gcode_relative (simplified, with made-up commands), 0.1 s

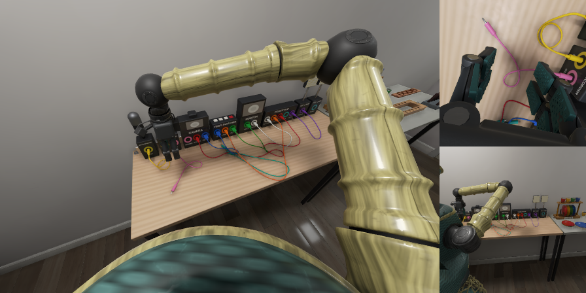R 494 221 1006, -1 3 -100, 90 43 0, 56. Base. Head 5 46. Camera 130 6 1415, 70 6 -72, 8 -100 0

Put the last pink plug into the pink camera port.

G91 G1 X-9.6 Y-0.8 Z-7.3 A0.2 B-0.1 C7.8 S55.6
